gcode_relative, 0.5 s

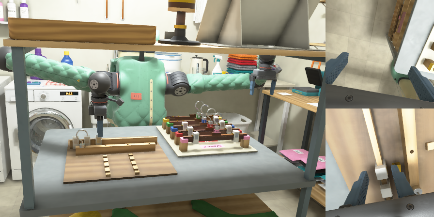R 661 -283 76, -1 0 -100, 100 0 -1, 42. L 515 564 208, 0 0 -100, 0 -100 0, 110. Base. Camera 1830 -345 500, -93 26 -26, 26 97 5

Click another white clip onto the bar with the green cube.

T1 G91 G1 X2.1 Y-4.0 Z-19.2
T2 G91 G1 X0.3 Y0.3 Z-0.3
